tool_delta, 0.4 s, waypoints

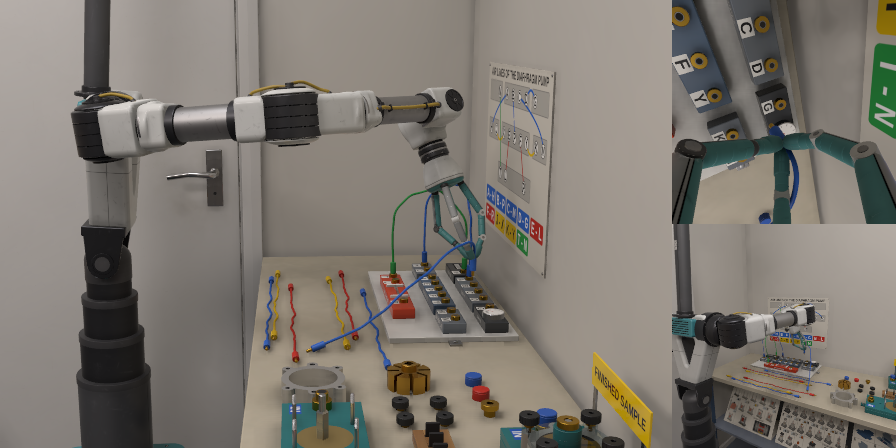R 272 438 1737, 34 89 -31, 66 -46 -59, 2, tips 0 -8 197, 6 2 199, -7 1 199. Base. Camera 583, 0 21 98, 100 0 0

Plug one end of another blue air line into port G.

R516510550494499496498t500506498i487494495m514494495 B500500500
